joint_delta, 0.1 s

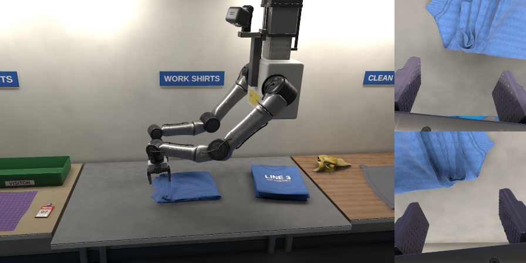R joints 36 -5 -14 55 6 -97 -77, 586 -123 129, -10 -1 -99, 99 1 -10, 84. L joints 41 3 -36 54 28 -94 -63, 582 106 130, -11 0 -99, -99 -1 11, 86. Torso joints 550. Base. Camera 585 1593 944, -12 -93 -35, -99 12 2

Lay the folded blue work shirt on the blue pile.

R497498505510495491498500 L498501503510498491502500 T486 B500500500
